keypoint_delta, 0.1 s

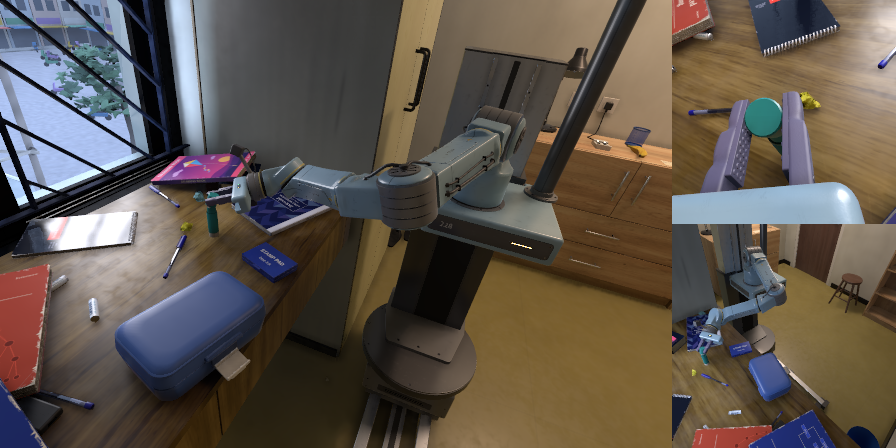R -245 423 740, -95 26 -18, -18 0 98, 23. Base. Camera 527, 6 54 84, 99 -11 0

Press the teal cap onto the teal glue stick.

R491486498507531525515531480 B500500500
